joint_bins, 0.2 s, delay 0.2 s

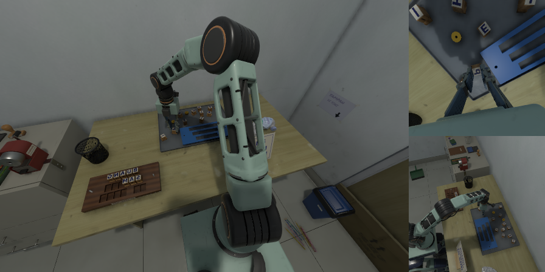R joints 9 39 33 92 -25 56 52, 550 130 58, 1 0 -100, -34 -94 0, 21. Torso joints 220. Base. Camera -5 113 603, 63 -18 -76, -28 -96 0

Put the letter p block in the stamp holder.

128 123 141 135 124 132 113 0 128 128 128 128
